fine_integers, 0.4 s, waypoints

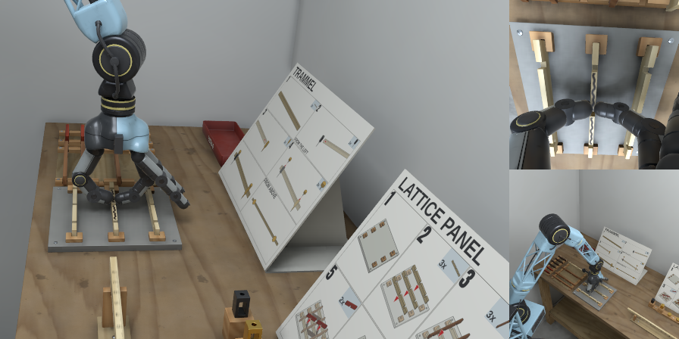R 513 -313 19, 0 0 -100, 96 -29 0, 2, tips 0 -15 158, 30 123 158, 0 10 161, -30 125 157. Camera 115 -1386 569, 51 78 -38, 86 -50 11
51276,-31252,1917,25244,18680,-35,175,0,-1489,15824,3034,12322,15839,0,1017,16083,-3035,12455,15712

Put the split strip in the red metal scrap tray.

51275,-31254,2517,25247,18681,-37,49,0,-1140,15663,3034,11798,16221,0,457,15785,-3034,11505,16434
